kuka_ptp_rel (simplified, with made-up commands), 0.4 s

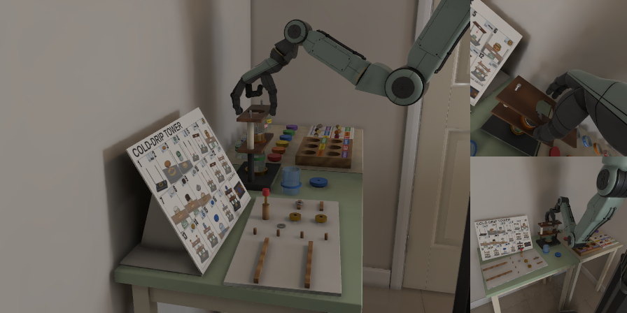R joints 51 19 99 9 -83 -15, 498 -438 227, -1 -2 -100, 82 -57 1, 85, tips 19 3 149, 31 108 150, 8 108 150, -13 48 77. Torso joints 781. Base. Camera 1053 879 529, -33 -89 -30, -94 35 -1

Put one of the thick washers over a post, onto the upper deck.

PTP_REL {A1 0.01, A2 0.95, A3 1.56, A4 -0.04, A5 -2.48, A6 0.40}
GRIP(83.7)
SET_thumb({thumb_x 0.0, thumb_y 1.0, thumb_z 0.0})
SET_ring({ring_x 0.0, ring_y -0.3, ring_z 1.1})
